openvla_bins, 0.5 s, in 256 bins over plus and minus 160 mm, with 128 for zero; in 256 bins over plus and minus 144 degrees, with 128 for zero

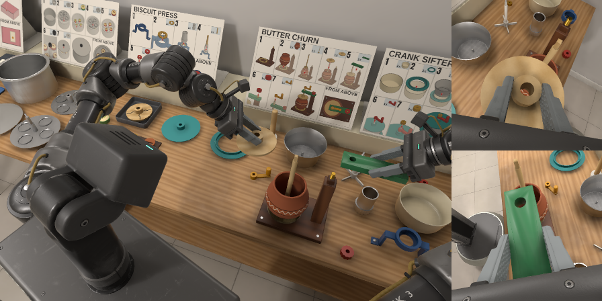R 368 37 784, -66 27 70, 37 -69 62, 41. L 83 -42 878, 72 49 49, -4 74 -67, 35. Camera 931, -1 -67 -74

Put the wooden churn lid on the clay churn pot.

128 128 128 128 128 128 72 139 125 115 128 128 129 1
